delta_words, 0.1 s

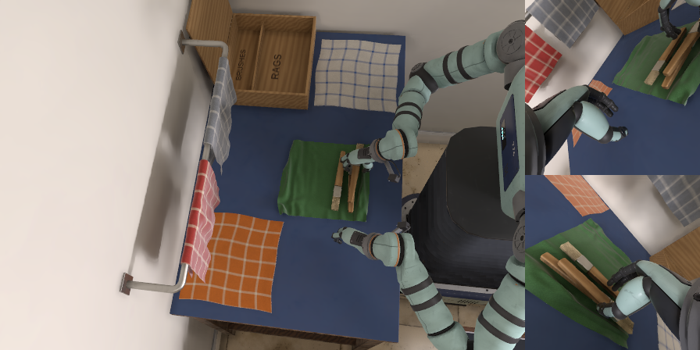R 154 1314 553, 0 100 0, -98 0 22, 34, tips 13 16 104, 18 63 105, 4 62 105. L 115 1282 330, -7 100 5, 89 9 -45, 30, tips 13 -18 104, 18 -61 105, 3 -61 105. Base. Camera 1364, -8 92 38, 100 9 0

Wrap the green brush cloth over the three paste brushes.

R down 5 open 1t500500500i500500500m500501500 L right 0 open 1t500500500i500500500m500500500 B500500500
